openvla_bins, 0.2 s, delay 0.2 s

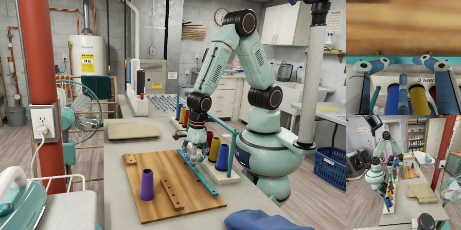R 89 189 960, -5 95 30, 18 -28 94, 44, tips 0 -30 147, 26 15 146, -26 15 146. Base. Camera 525, 5 -95 -29

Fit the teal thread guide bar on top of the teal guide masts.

127 142 132 128 128 128 62 128 132 128 125 126 128 131 126 128 128 128 128
